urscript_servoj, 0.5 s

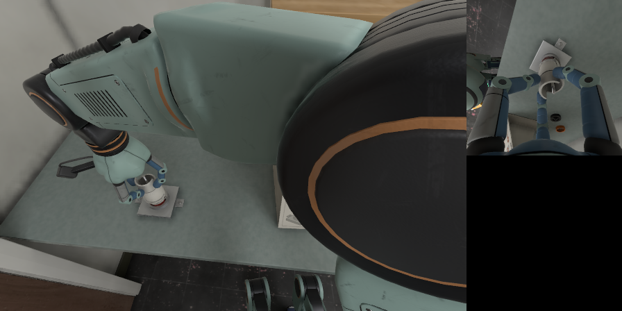R joints -54 17 89 -11 67 68, 308 390 941, 0 -1 -100, 98 -19 0, 31, tips 0 -15 142, 26 9 146, -27 10 146. Torso joints 124. Base. Camera 63 205 1365, 60 -5 -80, -7 -100 0
servoj([-0.9357, 0.2921, 1.5580, -0.1885, 1.1779, 1.1870])
rq_move(198)
set_thumb([0.000, -0.015, 0.142])
set_index([0.026, 0.009, 0.146])
set_middle([-0.027, 0.010, 0.146])
set_torso([0.124])
set_base([0.000, 0.000, 0.0000])

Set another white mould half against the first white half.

servoj([-0.9282, 0.3086, 1.5820, -0.1934, 1.1357, 1.1944])
rq_move(225)
set_index([0.011, 0.007, 0.141])
set_middle([-0.012, 0.007, 0.141])
